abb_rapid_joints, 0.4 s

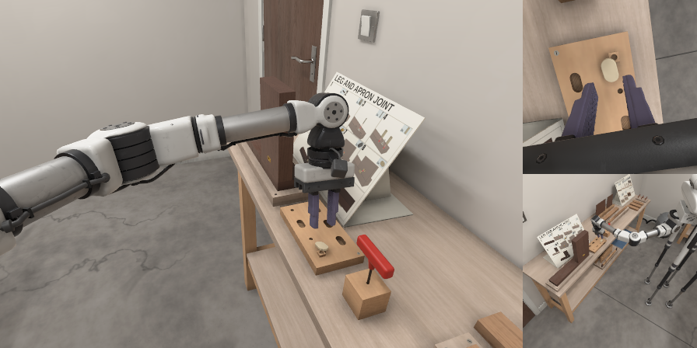R joints -36 81 81 66 87 98 -98, 840 -6 87, -18 -20 -96, -91 40 8, 29. Torso joints 648. Base. Camera 410 -303 507, 57 64 -52, 74 -67 -2
MoveAbsJ [-36.3,81.0,80.5,66.5,86.7,98.0,-97.8], vmax, fine, tool0;
g_MoveTo 29.5;
Set_torso [648.4];
Set_base [0.0,0.0,0.0];

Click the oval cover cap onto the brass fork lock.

MoveAbsJ [-36.5,80.2,81.2,67.0,87.3,97.2,-98.8], vmax, fine, tool0;
